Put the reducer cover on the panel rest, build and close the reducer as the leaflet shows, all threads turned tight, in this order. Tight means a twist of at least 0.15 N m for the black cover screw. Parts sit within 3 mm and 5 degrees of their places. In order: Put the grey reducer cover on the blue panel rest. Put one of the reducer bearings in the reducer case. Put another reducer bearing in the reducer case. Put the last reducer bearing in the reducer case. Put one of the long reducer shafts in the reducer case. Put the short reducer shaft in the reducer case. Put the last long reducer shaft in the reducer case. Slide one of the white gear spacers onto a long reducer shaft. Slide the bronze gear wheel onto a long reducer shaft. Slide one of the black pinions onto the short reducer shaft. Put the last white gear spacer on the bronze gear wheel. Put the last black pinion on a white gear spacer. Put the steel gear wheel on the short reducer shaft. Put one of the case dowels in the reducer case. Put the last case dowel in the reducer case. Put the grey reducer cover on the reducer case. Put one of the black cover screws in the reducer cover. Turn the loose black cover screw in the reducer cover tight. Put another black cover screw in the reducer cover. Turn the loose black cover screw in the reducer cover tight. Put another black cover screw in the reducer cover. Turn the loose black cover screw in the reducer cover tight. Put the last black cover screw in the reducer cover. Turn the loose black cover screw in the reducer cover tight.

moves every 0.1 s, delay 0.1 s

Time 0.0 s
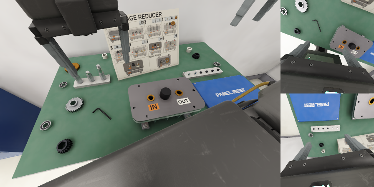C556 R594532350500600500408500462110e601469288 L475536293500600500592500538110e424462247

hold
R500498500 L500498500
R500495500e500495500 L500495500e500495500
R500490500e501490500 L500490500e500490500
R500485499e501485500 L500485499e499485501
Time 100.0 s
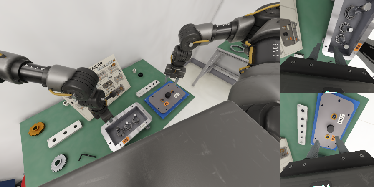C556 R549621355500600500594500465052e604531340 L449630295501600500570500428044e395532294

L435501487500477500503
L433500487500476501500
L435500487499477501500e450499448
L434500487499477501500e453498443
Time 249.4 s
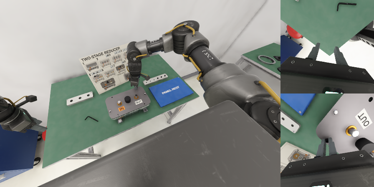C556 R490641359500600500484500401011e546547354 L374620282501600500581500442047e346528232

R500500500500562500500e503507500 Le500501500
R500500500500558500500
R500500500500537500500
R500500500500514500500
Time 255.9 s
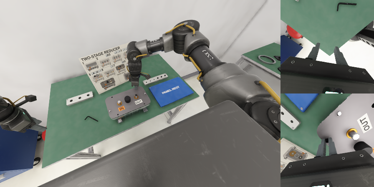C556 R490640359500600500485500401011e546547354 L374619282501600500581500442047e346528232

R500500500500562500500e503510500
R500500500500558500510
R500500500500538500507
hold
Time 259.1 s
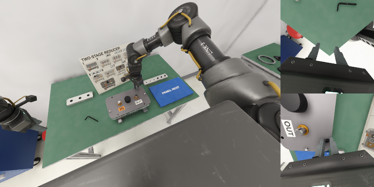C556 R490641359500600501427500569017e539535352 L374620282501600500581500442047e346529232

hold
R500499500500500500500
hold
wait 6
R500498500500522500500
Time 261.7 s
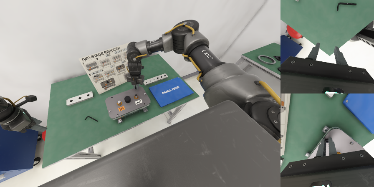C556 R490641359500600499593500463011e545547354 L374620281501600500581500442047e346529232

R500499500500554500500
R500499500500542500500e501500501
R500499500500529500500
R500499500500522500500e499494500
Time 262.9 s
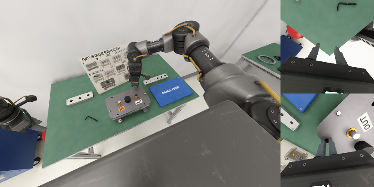C556 R490641359499600500498500400011e546547354 L374620281501600500581500442047e346529232

hold
hold
R500500500500500500510
R500500500500500500507
hold
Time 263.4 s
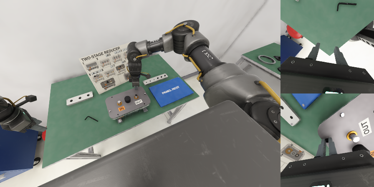C556 R490641359499600500505500400016e545547354 L374620282501600500581500442047e346529232

hold
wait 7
R501500499
hold
hold
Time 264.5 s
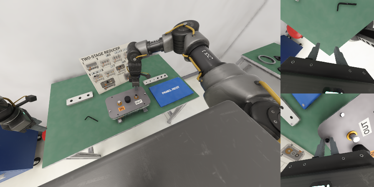C556 R490641359499600500506500400018e546547354 L374620281501600500581500442047e346529232

hold
R500497500
R500494500
R500488501
R501484502500498500500
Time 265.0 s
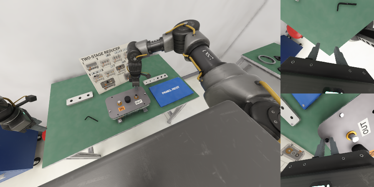C556 R490641359499600500505500400018e546546354 L374620281501600500581500442047e346528232

R504482504500495500500
R509483507500491499500
R514487512500484499500
R519493517500479500503e515487500
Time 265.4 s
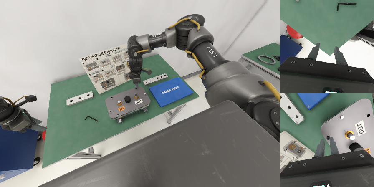C556 R492633360500600500512500401018e548542354 L374620282501600500581500442047e346529232

R525500523500473500500
R529506527500468500500
R531510528500465500500
R531510529500464500500
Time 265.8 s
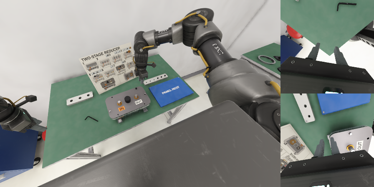C556 R501633369500600500547500412021e554538354 L374620282501600500581500442047e346529232

R532510529501464500500
R532511529501464500503e514497499
R532511529500464500500e512504500
R531510529500464500500e512508500
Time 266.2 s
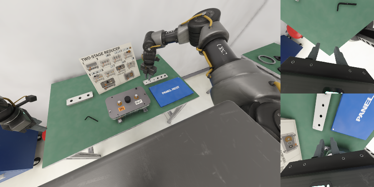C556 R514637381500600500584500446021e561538354 L374620281501600500581500442047e346529232

R532511529500464500500e512512500
R531512528501464500500e510514500
R530510528501465500500e506513500
R528510526500467500500e502513501
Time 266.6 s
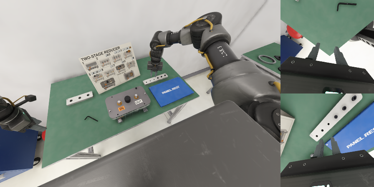C556 R527641393500600500600500494024e565542354 L374619281501600500581500442047e346528232

R524508522500472500500e499512500
R519506517500478500503e499511500
R513503512501485500500e500505501
R508505506501491500500e500504500
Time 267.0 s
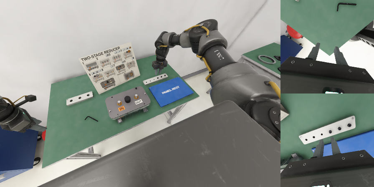C556 R537645402500600500594500534024e565547354 L374619282501600500581500442047e346528232

R504501504501495500500e501503500
Re500500500
hold
hold
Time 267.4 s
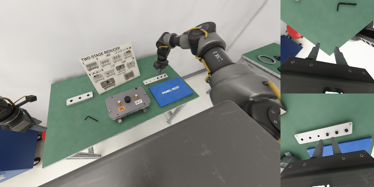C556 R539646404500600500591500542027e565549354 L374620281501600500581500442047e346529232

hold
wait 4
R500504500
R500510500
R500519500499501500500
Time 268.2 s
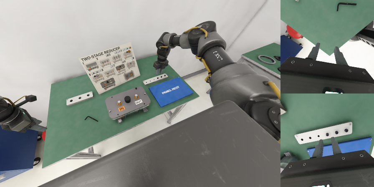C556 R539646404500600500591500542027e565549354 L374619282501600500581500442047e346528232

R501524500
R500525500
R500521500e496521497
R500515500
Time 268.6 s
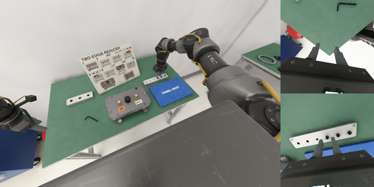C556 R539655404500600499591500541027e562555354 L374619281501600500581500442047e346528232

R501510500
R500504500
hold
hold
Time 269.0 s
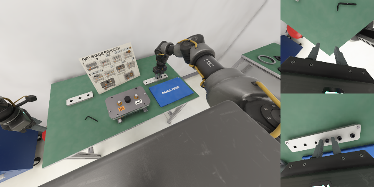C556 R539660404500600499591500541027e560560354 L374620281501600500581500442047e346529232

R500500500500500500473
hold
hold
hold
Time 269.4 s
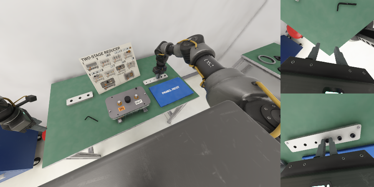C556 R539660404500600499591500541011e561560354 L374620281501600500581500442047e346529232

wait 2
R500496500
R500493500
R500487500
R499481498500499500500
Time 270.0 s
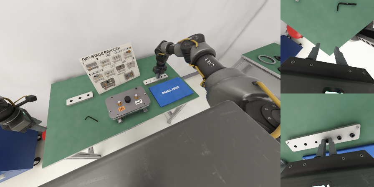C556 R539659404500600500591500541011e561559354 L374620281501600500581500442047e346528232

R496475495500495500500
R492474489500490500500
R486475482500484500500
R481476476500478500500
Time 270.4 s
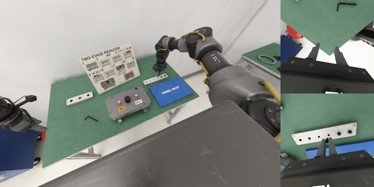C556 R538650402500600500588500548011e565552354 L374620281501600500581500442047e346528232

R476480469499471500500
R472483463499466500500
R469485460499464500500
R468485459500463500500
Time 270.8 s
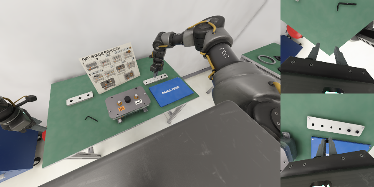C556 R528641390500600500564500577011e569543354 L374620282501600500581500442047e346529232

R467486458499462500500
R467486459499462500500
R467486459499462500500
R467486459499462500500e478482499
